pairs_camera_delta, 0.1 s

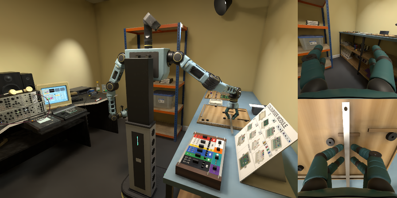R 682 149 1250, 2 96 28, 90 11 -42, 15, tips 18 -16 132, 19 16 131, -19 16 131, -19 -16 131. L -160 120 1559, 85 -25 46, 51 20 -84, 112, tips 19 66 131, 19 -66 131, -19 -66 131, -19 66 131. Base. Camera 1401, -2 -96 -28

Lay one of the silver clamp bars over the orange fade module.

R: position x=-1 y=+2 z=+0 rotation rx=+0.2 ry=+0.0 rz=-0.1 grip=+1 thumb thumb_x=+0 thumb_y=+0 thumb_z=+0 index index_x=+0 index_y=+0 index_z=+0 middle middle_x=+0 middle_y=+1 middle_z=+0 ring ring_x=+0 ring_y=+0 ring_z=+0 | L: position x=+0 y=+0 z=+0 rotation rx=+0.0 ry=+0.0 rz=-0.1 | base forward=+0 left=+0 turn_left=+0.0
